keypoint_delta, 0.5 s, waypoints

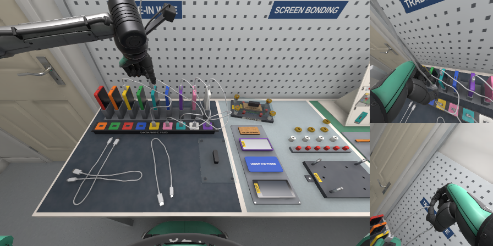R -137 -31 414, -38 82 43, -53 -58 62, 0, tips 18 39 107, 19 53 108, 7 45 64, -10 42 57, -22 42 52. L -120 241 424, 20 96 19, 64 2 -77, 13, tips 15 -27 124, 15 -67 125, 7 -43 74, -10 -40 66, -21 -39 60. Base. Head 0 43. Camera 489, 0 74 67, 100 0 0

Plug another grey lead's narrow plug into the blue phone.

R501499500t500504497i501497498m500500500r500499501l500500500 L498502498496500504504500496t501496500i500504500m500500500r500500500l500500499 B500500500
